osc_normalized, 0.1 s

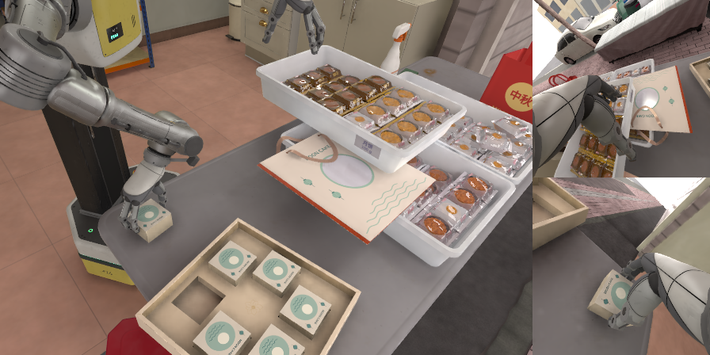R 403 -441 39, 0 0 -100, -40 -92 0, 76, tips 11 4 134, 26 97 135, 7 96 136, -11 44 71. L 664 -120 410, 0 0 -100, -100 0 0, 104, tips 9 10 133, 25 -112 135, 6 -113 135, -11 -113 131. Camera 805 -979 754, -14 73 -67, 97 25 7

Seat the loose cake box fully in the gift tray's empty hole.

[0.000, 0.000, 0.000, 0.000, 0.000, 0.000, -0.21, 0.001, 0.021, 0.002, -0.002, -0.016, 0.000, 0.000, 0.000, 0.000, 0.000, 0.001, -0.006, 0.000, 0.000, 0.000, 0.000, 0.000, 0.000, -1.00, 0.000, 0.000, 0.000, 0.000, 0.000, 0.000, 0.000, 0.000, 0.000, 0.000, 0.000, 0.000]
